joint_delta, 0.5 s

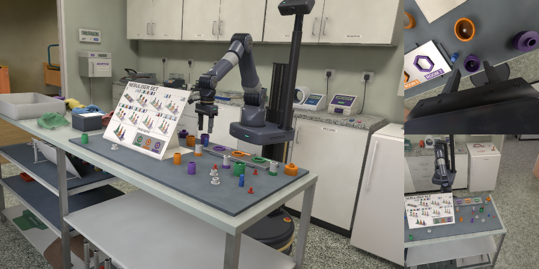R joints -21 42 76 0 62 13, 532 181 84, 0 0 -100, 13 -99 0, 55. Torso joints 499. Base. Camera 1350 1350 421, -55 -80 -25, -83 55 6

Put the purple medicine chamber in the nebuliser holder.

R499516518495464503500
